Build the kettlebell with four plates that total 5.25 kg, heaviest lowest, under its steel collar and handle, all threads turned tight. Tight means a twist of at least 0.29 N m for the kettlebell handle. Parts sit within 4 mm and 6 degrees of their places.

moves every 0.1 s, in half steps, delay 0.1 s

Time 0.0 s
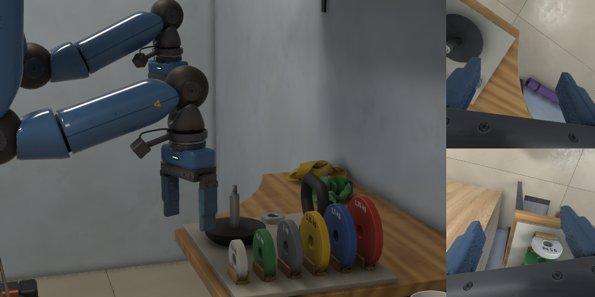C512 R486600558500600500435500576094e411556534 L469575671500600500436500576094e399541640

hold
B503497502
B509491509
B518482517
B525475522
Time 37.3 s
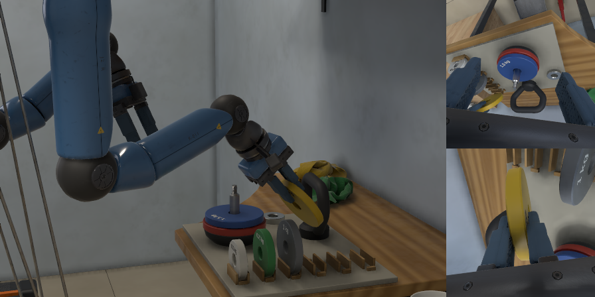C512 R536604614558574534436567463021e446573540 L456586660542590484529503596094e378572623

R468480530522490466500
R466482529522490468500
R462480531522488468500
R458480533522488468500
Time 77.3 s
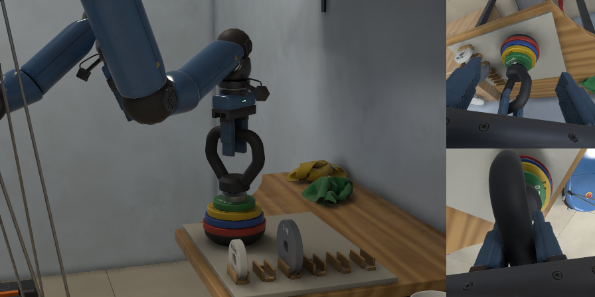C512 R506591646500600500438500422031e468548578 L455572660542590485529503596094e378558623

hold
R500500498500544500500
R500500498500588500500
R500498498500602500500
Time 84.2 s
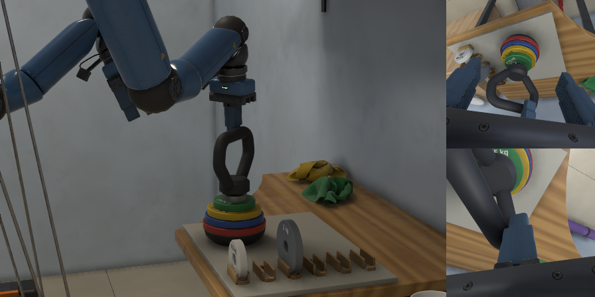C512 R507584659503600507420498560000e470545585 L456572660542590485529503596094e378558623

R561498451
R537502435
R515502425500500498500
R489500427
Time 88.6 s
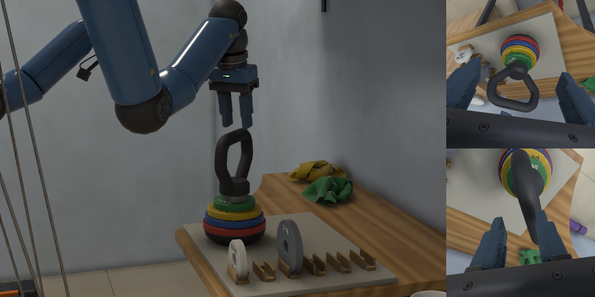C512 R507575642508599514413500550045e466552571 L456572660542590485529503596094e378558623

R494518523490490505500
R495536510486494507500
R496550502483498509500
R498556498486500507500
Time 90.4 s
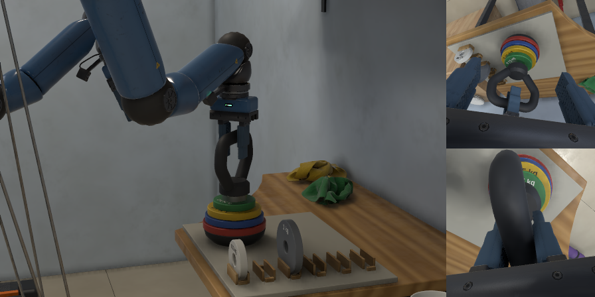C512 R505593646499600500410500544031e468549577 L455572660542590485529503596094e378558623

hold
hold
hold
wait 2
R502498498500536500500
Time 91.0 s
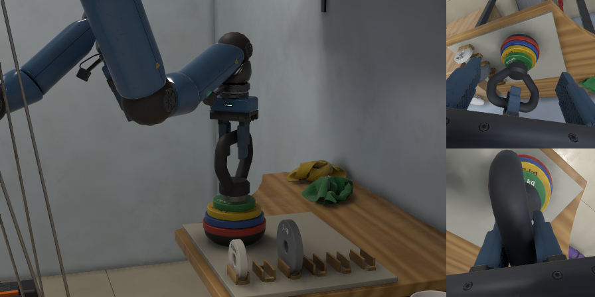C512 R505593646499600500410500544031e468549577 L456572660542590485529503596094e378558623

R502498498500574500500
R502498498500586500500
R504498498500584500500
R504498498500584500500
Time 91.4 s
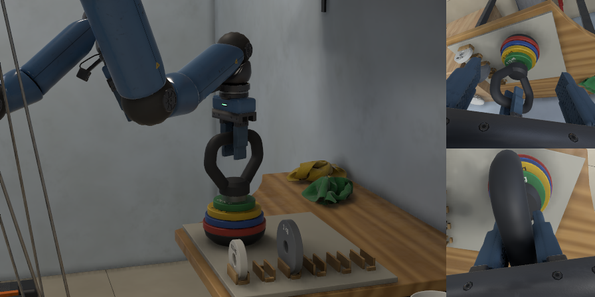C512 R505593646500600500451500587031e468549577 L455572660542590485529503596094e378558623

R504498498500586500500
R504498498500586500500
R504498498498586500500
R504498498498586500500
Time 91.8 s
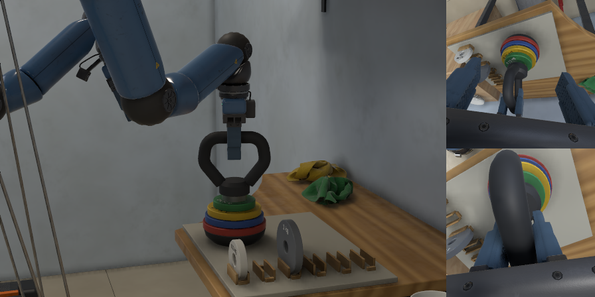C512 R505593646500600500514500599031e468549577 L455572660542590485529503596094e378558623

R504498498500582500500
R504498496500564500500
R504496496500546500500
R502496496500540500500
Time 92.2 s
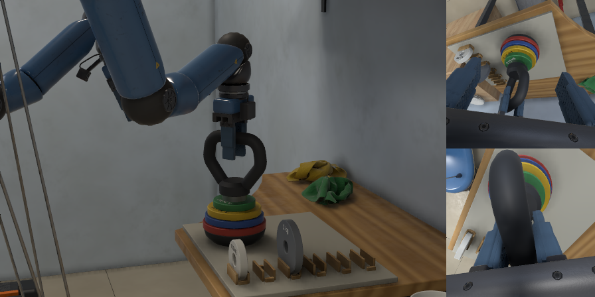C512 R505593646500600500557500582031e468549577 L455572660542590485529503596094e378558623

R502496496500538500500
R502496496500536500500
R502496496500534500500
R502496496500524500500
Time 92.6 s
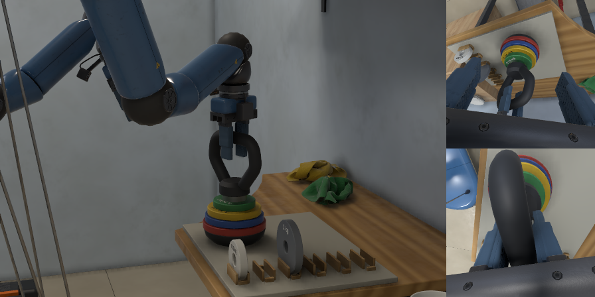C512 R506593646500600500576500565032e468549577 L456572660542590485529503596094e378558623

hold
hold
R502496498500508500538
hold
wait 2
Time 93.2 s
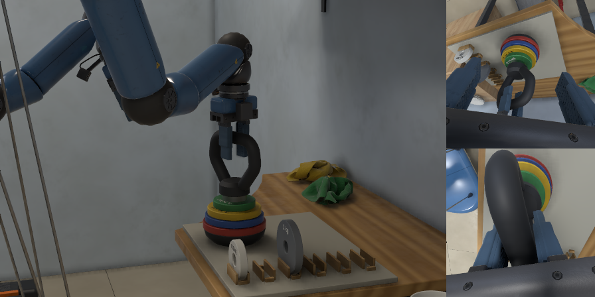C512 R506593646500600500579500561038e468549577 L456572660542590485529503596094e378558623

hold
hold
hold
R500492500
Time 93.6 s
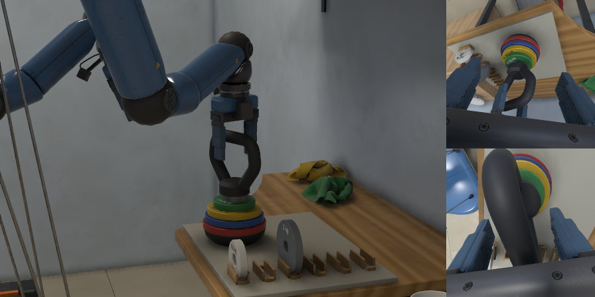C512 R506592646500600500581500559070e468549577 L456572659542590485529503596094e378558623

R500482500
R500458500504500498500
R502434500510500495500
R506424496515500491500
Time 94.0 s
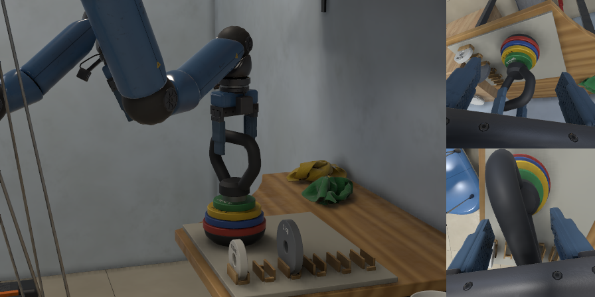C512 R506588646501600501581499558070e468549578 L456572660542590485529503596094e378558623

R515428485519500487500
R531452460515500487500
R547474432509500489500
R554486418505502490500
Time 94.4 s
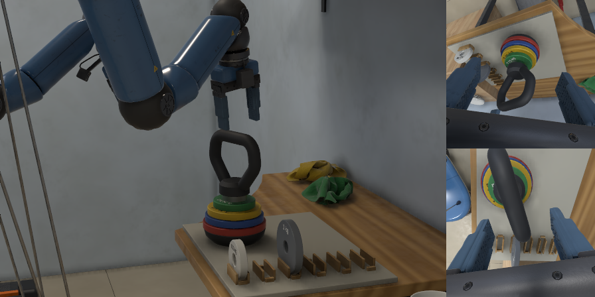C512 R510573642509599514580484557070e467551573 L455572660542590485529503596094e378558623

R558490414503502490500
R558490414501500490500
R554490418501500492500
R543492435501500492500
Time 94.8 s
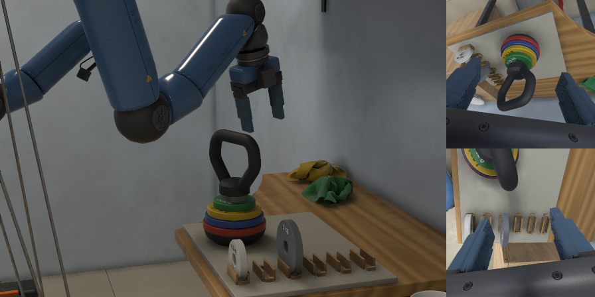C512 R522570623517597517579476556070e467554562 L456572659542590485529503596094e378558623

R531496454
R516498477500502498500
hold
hold
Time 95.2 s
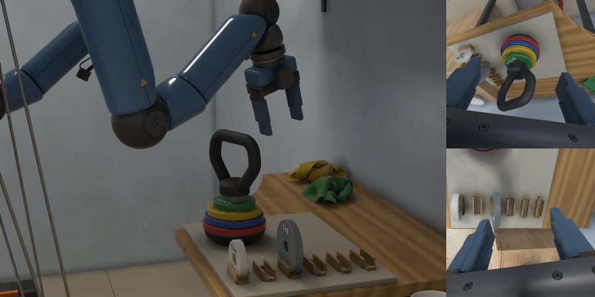C512 R530569612520596518579473555070e466555558 L456572659542590485529503596094e378558623

hold
hold
hold
hold
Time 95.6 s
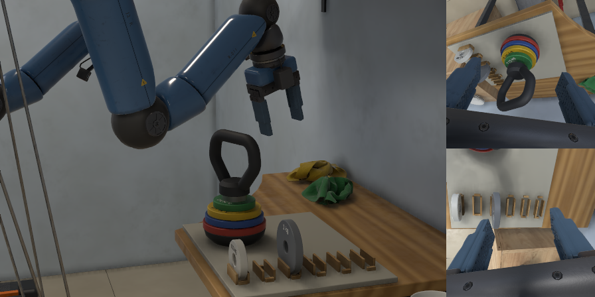C512 R530569613520596518579473555070e466555558 L456572660542590485529503596094e378558623

hold
hold
hold
hold
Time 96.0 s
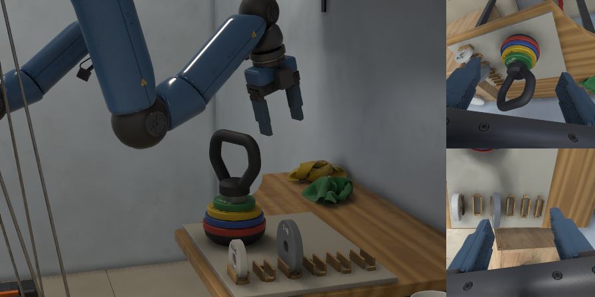C512 R530569613520596518579473555070e466555558 L456572659542590485529503596094e378558623

hold
hold
hold
hold
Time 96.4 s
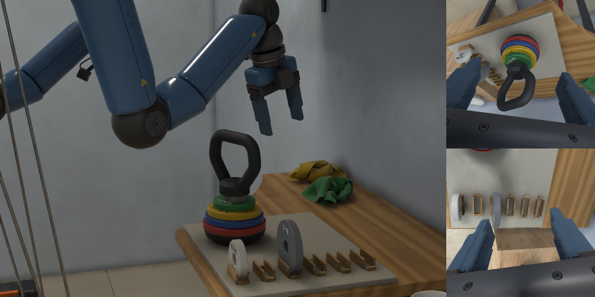C512 R530569613520596518579473555070e466555558 L456572660542590485529503596094e378558623

done
